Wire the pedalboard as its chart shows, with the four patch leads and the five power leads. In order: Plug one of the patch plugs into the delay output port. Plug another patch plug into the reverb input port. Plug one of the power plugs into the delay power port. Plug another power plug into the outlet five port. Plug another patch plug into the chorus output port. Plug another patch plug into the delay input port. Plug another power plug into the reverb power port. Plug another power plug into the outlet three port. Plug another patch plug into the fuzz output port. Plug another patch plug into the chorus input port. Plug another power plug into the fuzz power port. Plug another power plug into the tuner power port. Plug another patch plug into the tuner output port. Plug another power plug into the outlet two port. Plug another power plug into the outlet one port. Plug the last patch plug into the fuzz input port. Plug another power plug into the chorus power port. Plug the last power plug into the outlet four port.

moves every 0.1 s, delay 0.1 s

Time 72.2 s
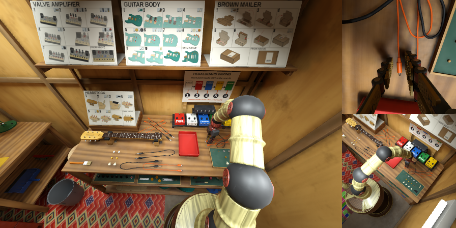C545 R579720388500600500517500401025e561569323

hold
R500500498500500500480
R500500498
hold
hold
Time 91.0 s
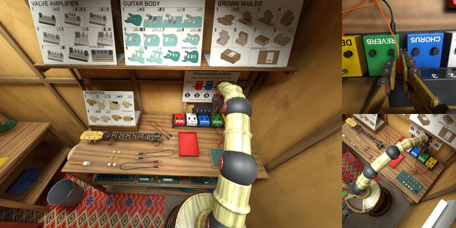C545 R592685434500600499400500504012e565583337

hold
hold
hold
R499482497
R496468493500502500500
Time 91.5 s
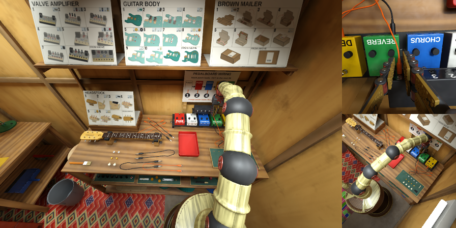C545 R592685435500600499400500504017e566583337

R480468485500509500500
R460480477500518500500
R447489478500527500500
R444496480500534500500
R446501483500538500500
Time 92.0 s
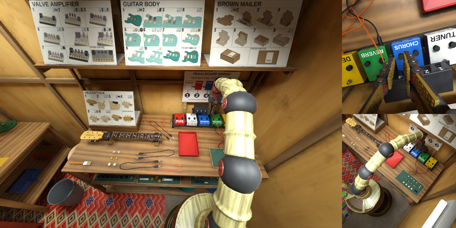C545 R578674427500600500404500529017e557569329

R450502484500540500500
R452501484500541501500
R454501484500540501500
R455500485500540501500
R455502486500540501500
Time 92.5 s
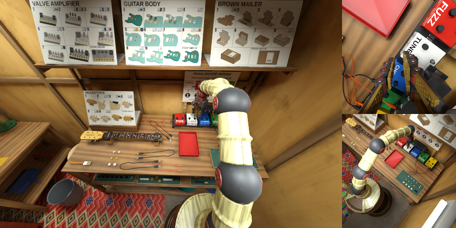C545 R550675419500600500450500587017e545561322

R455505486500540501500
R455508485500540501500
R455512485500540501500
R454516485500540501500
R453522485500539501500
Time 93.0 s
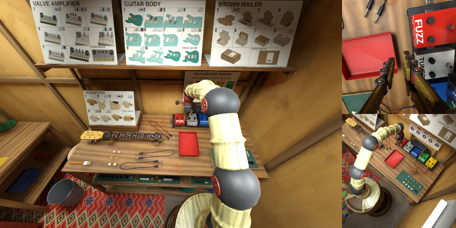C545 R525680412500600500524499597017e534559319

R454528485500535500500
R462528487500527500500
R472523490500518501500
R482517493
R489511495501502501500
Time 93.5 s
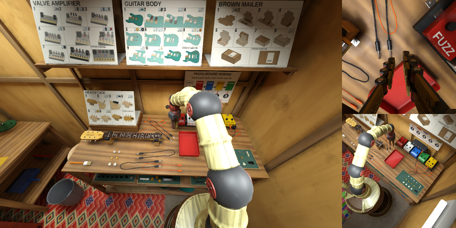C545 R503694406501600500572499569017e524564321

R493505497
R496503497
hold
hold
R501498499
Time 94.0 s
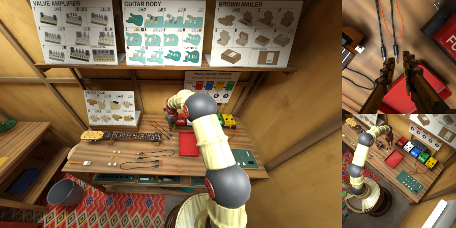C545 R499698404500600500574499568017e521566321

hold
hold
hold
R502498499
R503498500
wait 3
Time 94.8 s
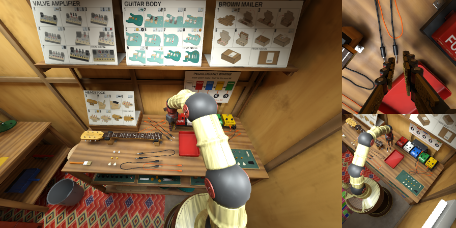C545 R499698405500600500574499568017e521566321

R500513498500498500509
R498528498500496500500
R498536499500495500500
R499533500500496500500
R500526498
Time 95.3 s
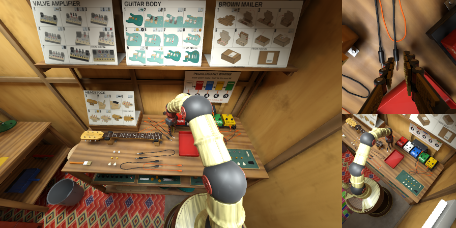C545 R498710404501600500570500572022e520571325

R501518498
R501511499
R501507499
R501503499
hold
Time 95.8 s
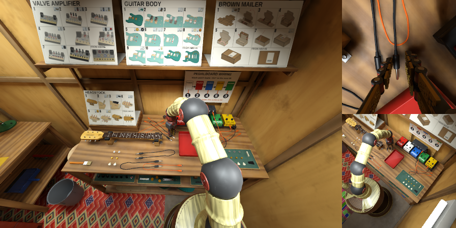C545 R498719404501600500569500572026e519577329

R500498498
R498498497
R494498500
R491498505
R494500505
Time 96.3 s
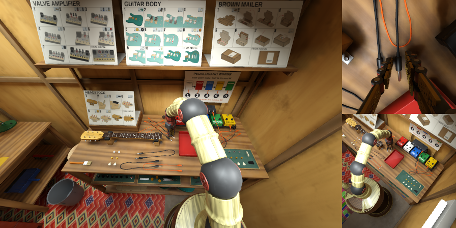C545 R497719404501600500569500572026e518577329

R499501501
hold
hold
R502499498
R503498497
R503499497
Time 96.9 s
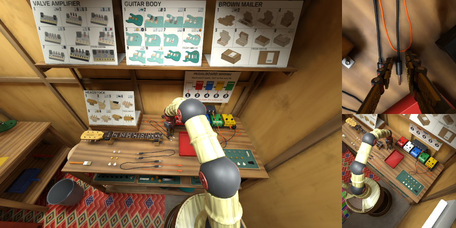C545 R495719406500600500569500572026e517578330

R502500498
R501501499
hold
hold
R501501499500500500490
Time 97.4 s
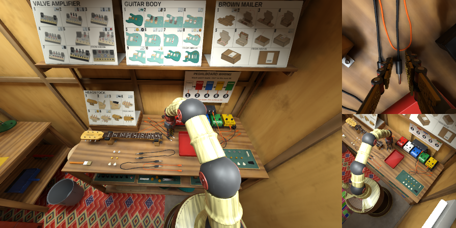C545 R495720405500600500569500572026e517578330

R501501499500500500490
R501501499500500500490
hold
hold
R501500498500500500490
R501500498500500500492
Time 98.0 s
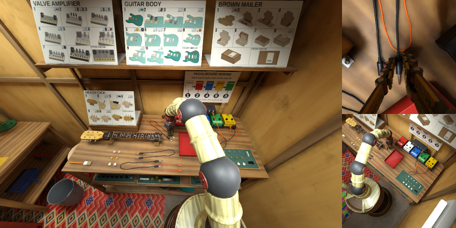C545 R495720406500600500569500572016e517579331

R501500498500500500493
R501499498500500500493
R501499498500500500494
hold
hold
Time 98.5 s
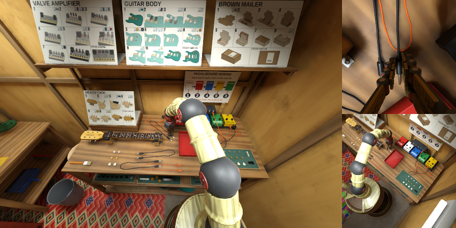C545 R495720405500600500569500572012e517578330

hold
hold
hold
R501499499
hold
hold
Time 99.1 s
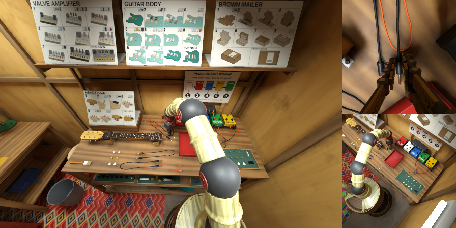C545 R495720405500600500569500572012e517578330

hold
R502483499500494500500
R504467498500486500500
R505458499501475500500
R506462497500464500500
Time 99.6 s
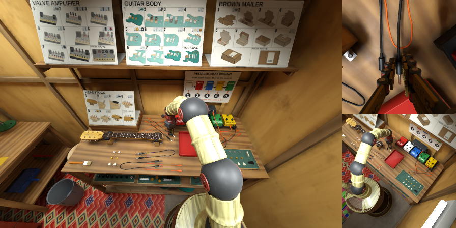C545 R496716404500600500564500577012e518574327

R505466498499459500500
R505470499499459500500
R505471499499459500500
R506471498500459500500
R506470498500459500500
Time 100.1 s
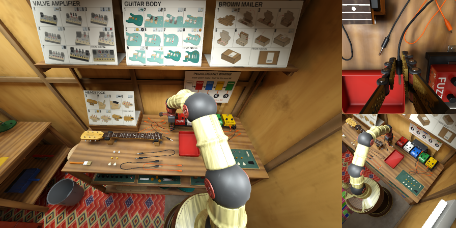C545 R498697404500600500500500600012e521565321

R506471497500459499500
R506471498499459499500
R506472498499458500500
R506472497500458500500
R507471496500459500500
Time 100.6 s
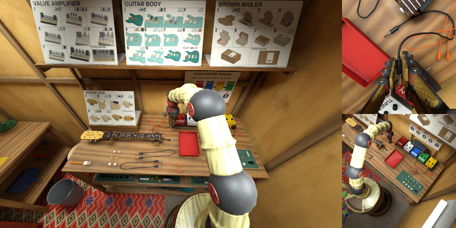C545 R500682404500600500429500571012e524558315

R508471494500459500500
R510472493499459500500
R512474491499459499500
R514473489500462499500
R521471481500479500500
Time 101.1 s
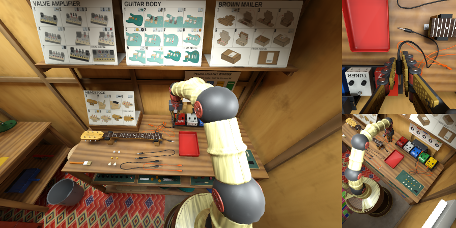C545 R505666401500600500400500492012e527551307

R528469473499499500500
R528476471499520500500
R525486474500535500500
R523495476499541500500
R523499477499542500500
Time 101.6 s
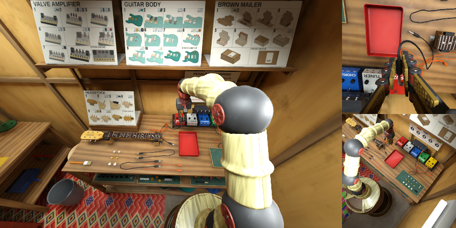C545 R517654389500600501400500501012e533542293

R524501476499541500500
R525502476500541500500
R526504478500541499500
R527506481499541499500
R527511487500541500500
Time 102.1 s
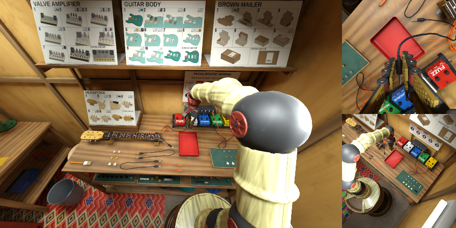C545 R530656376500600501431499572012e538538282

R527514494500541500500
R526517502500541500500
R525520510500539500500
R524526521500525499500
R523530531500507499500
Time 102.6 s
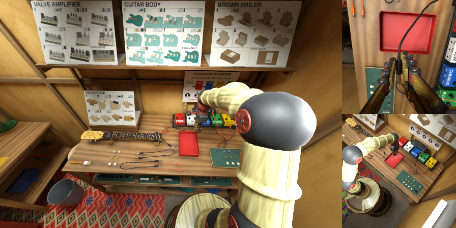C545 R544665375500600500501500600012e542540286

R521528531501485499500
R519524526502467500500
R518520521502459500500
R519520519501457500500
R520521519501457499500
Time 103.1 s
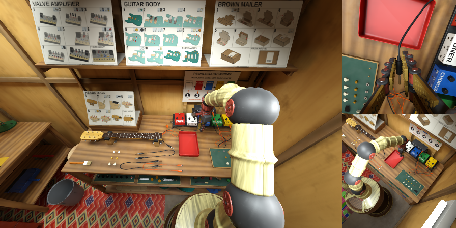C545 R555680390500600500470500595012e547550303

R522522518501458499500
R523521515501458500500
R525521513501458500500
R528521512501460500500
R529522511500463499500
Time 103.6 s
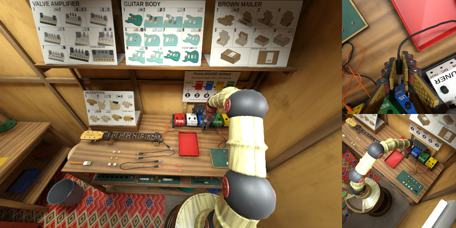C545 R567693399500600500410500544012e553559315

R526519508501474499500
R520514505501486499500
R511506502
hold
hold
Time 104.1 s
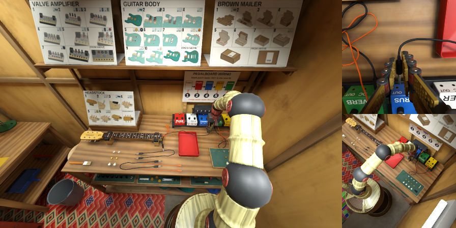C545 R579703403500600500400500505012e559567322

hold
R499498499500499500500
hold
R501500500
R503503501
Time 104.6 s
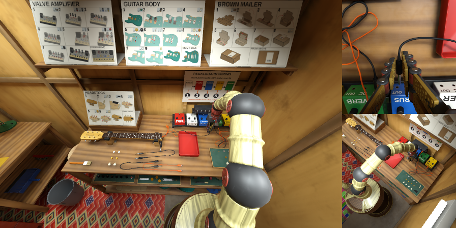C545 R579702403500600501400500504012e559567322

R505504501
R504502500
R502500500
hold
R500498499500499500500
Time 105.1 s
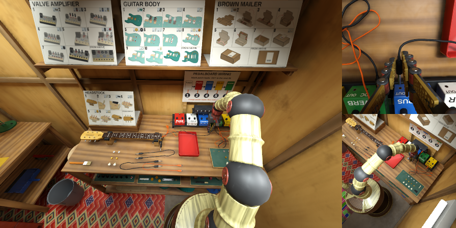C545 R581704404500600501400500505012e560569323

hold
hold
hold
R499503502500499500500
R499506505500498500500
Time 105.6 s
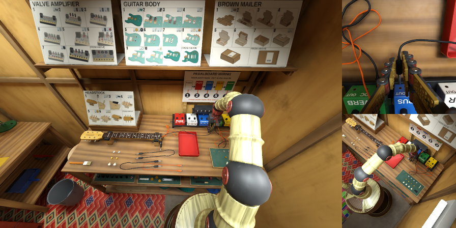C545 R582705404500600501400500503012e561569323

R500505508
R500501508
R499499507
R499498505
R500498505
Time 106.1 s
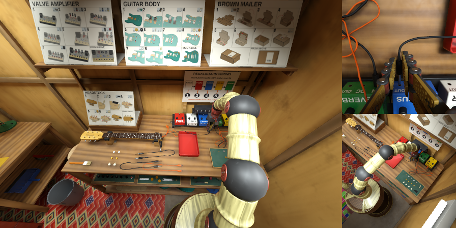C545 R582707408500600500400500502012e561572327

R500498505
R499498503
hold
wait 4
R498498499
hold
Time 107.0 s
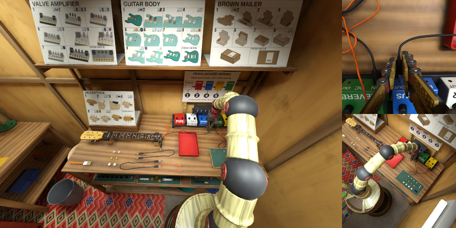C545 R582707411500600500400500502012e561574328

hold
hold
R498497503
R498498508
R499498511
R499498513
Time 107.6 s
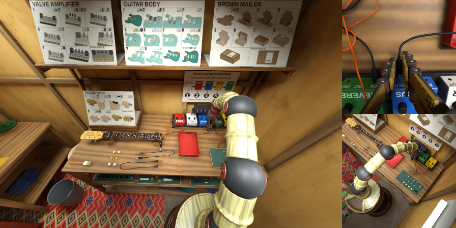C545 R581707412500600500400500502012e561575330

R499497513
R499497514
R499497516
R499497517
R499497514
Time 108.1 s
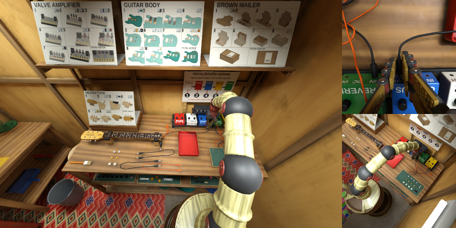C545 R581707417500600498400500502012e561579335

R499497510
R499497503
R498497498
R498497497
hold
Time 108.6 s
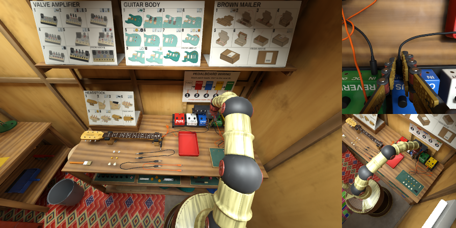C545 R581707417500600499400500502012e561578333

hold
R498497497501500500510
R498497497501500500508
hold
hold
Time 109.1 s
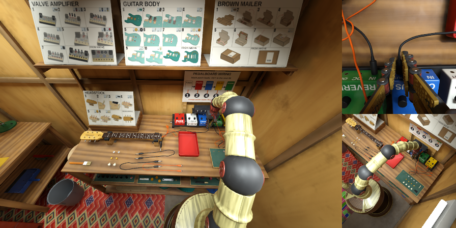C545 R581707416500600500400500502012e561577331

hold
hold
hold
hold
hold
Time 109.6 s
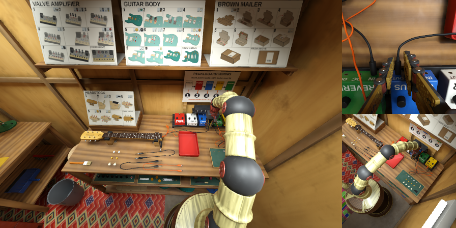C545 R581707416500600501400500502020e561577331

hold
hold
R499482498
R497465496500501500500
R487455491500506500500
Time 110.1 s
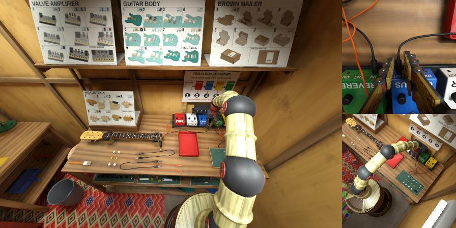C545 R581703416500600501400500502020e561575330

R474458486500513500500
R457470488500520500500
R443484490499524500500
R438495492499528500500
R438497493499531501500
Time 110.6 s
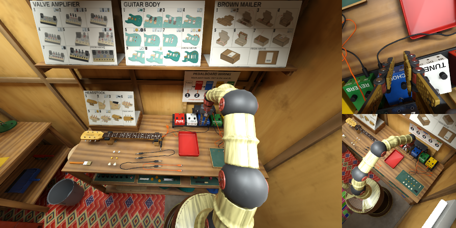C545 R561687411501600501406500535020e551563321

R438498491500533501500
R438498491500535501500
R438499491500535501500
R439499493500534501500
R439499493500533501500
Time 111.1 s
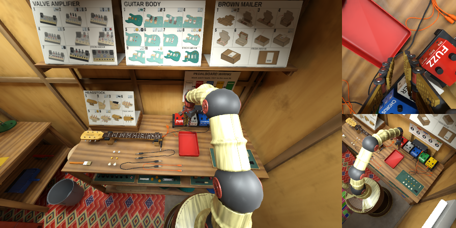C545 R527687407501600500446500584020e536560319

R440500493500532501500
R440501493500529501500
R441502493501525501500
R449502493501518501500
R460502494500512502500
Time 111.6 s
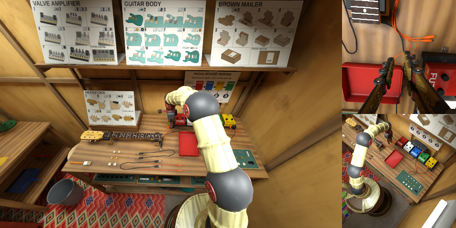C545 R494689404502600500496500600020e521562318

R473502496500507502500
R483501498500502501500
R489499498
R493499498
hold
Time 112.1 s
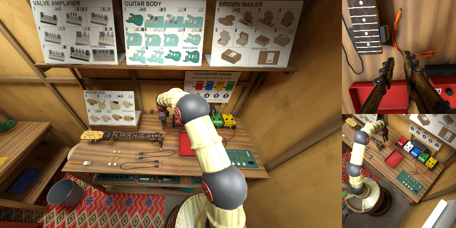C545 R482690403501600500505500600020e514564318

hold
hold
hold
hold
R502499499
R503499499
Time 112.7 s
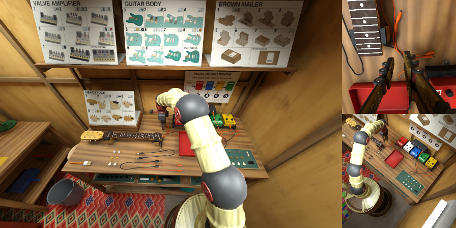C545 R481690403500600500504500600020e514565319

hold
hold
hold
R501513496500489500495
R501530493500477500500
R501540492500475500500
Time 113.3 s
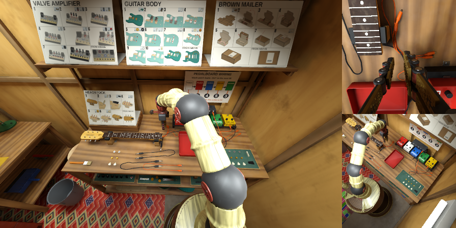C545 R481692403500600500498500600020e514565319

R501538494500480500500
R501531495500488500500
R501522497
R501513499
R502509499
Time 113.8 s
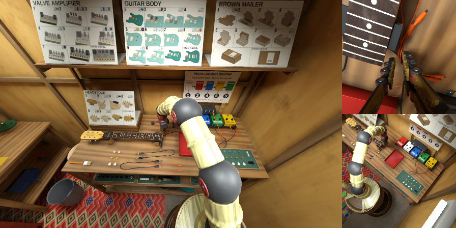C545 R481711400501600500468501595015e511574324

R501504499
R501500499
hold
hold
R501502499
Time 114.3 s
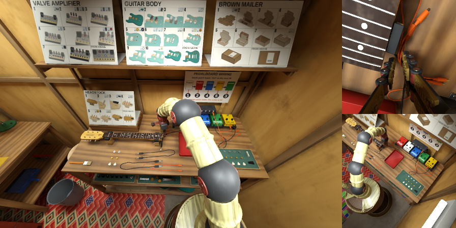C545 R482714400501600500468500595015e511575325

R501506499
R501507499
R501505499
R501502499
hold
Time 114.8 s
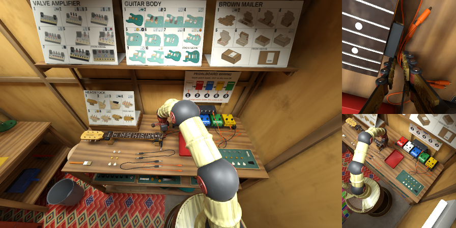C545 R482718400501600500468500595015e510577326

hold
R501500499500500501485
hold
hold
R501500499500500500500
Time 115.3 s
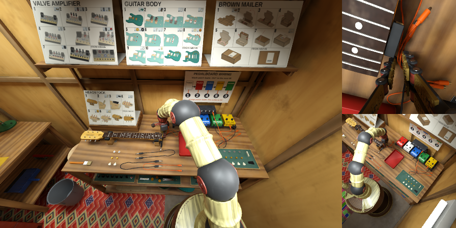C545 R481718400500600500468500595015e510577327

hold
hold
hold
hold
hold
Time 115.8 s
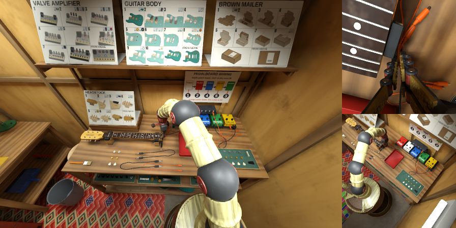C545 R482718400500600500468500595003e510577327

hold
hold
hold
hold
R502490499
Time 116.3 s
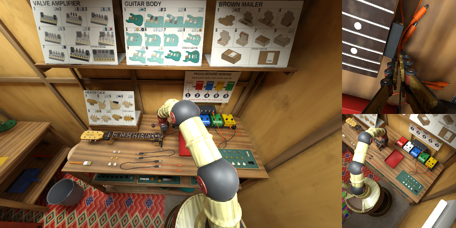C545 R482718400500600500468500595002e510577327

R504483499
R504480500
R504483500
R502489500
hold
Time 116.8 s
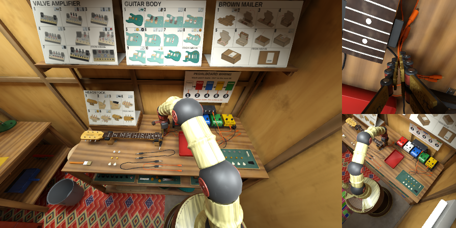C545 R483711401500600500468500595002e512573324

hold
hold
hold
hold
hold
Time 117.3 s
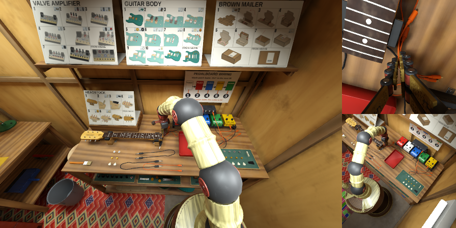C545 R483711400500600500468500595002e512573324

hold
hold
hold
hold
hold
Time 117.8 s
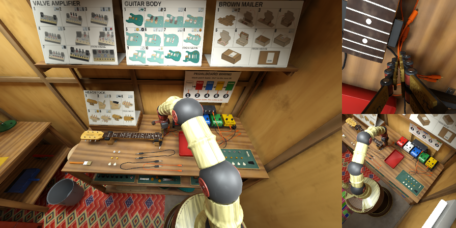C545 R483711400500600500468500595002e512573324

hold
R510495494500499500500
R518493489500498500500
R522493486500496500500
R522495484500495500500
